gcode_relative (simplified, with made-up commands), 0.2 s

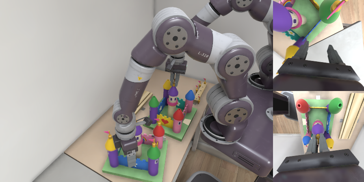R 389 3 241, 1 0 -100, 89 46 1, 12. L 271 420 171, -1 -1 -100, -92 40 0, 64. Base. Camera -78 678 784, 60 -54 -59, -68 -73 -3

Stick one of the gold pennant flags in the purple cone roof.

T1 G91 G1 X0.3 Y0.0 Z-0.1 A0.0 B0.0 C0.0 S26.0
T2 G91 G1 X0.5 Y0.0 Z-0.2
